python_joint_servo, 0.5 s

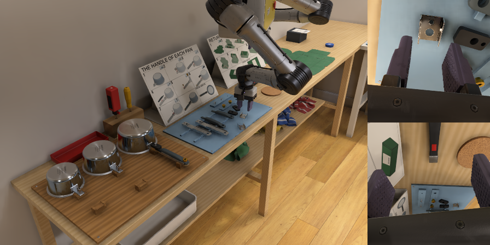R joints -67 18 46 133 57 -84 -105, 29 -464 182, 1 14 -99, -100 6 0, 94. L joints -49 1 -45 116 -32 -78 122, -5 3 48, 0 0 -100, 99 -16 0, 39. Torso joints 591. Base. Camera -321 1497 865, 34 -79 -51, -93 -37 -4
right.servo_j([-1.162, 0.316, 0.810, 2.324, 0.994, -1.466, -1.826])
right.gripper.move(0.094)
left.servo_j([-0.860, 0.019, -0.777, 2.019, -0.564, -1.362, 2.124])
left.gripper.move(0.039)
torso.move(0.591)
base.move(0.000, 0.000, 0.000)

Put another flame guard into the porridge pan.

left.servo_j([-0.836, 0.012, -0.726, 1.932, -0.532, -1.285, 2.167])
left.gripper.move(0.036)
